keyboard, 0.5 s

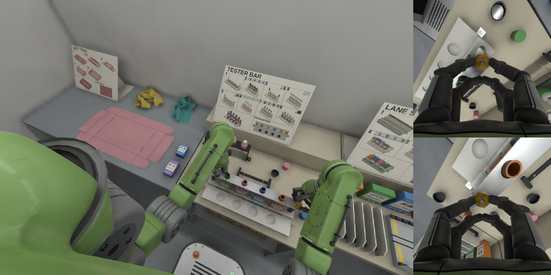R 388 718 215, 0 100 0, -33 0 94, 19, tips 17 -18 146, 18 18 146, -18 5 141, -18 -5 141. L 52 718 366, 0 100 1, -26 0 97, 20, tips 19 17 146, 18 -18 146, -18 -5 142, -18 5 141. Base. Camera 855, 0 80 60, 100 0 0

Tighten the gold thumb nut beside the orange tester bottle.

R> d1 s3 e10 x14 index -2 0 1 L> d1 s4 e14 x15
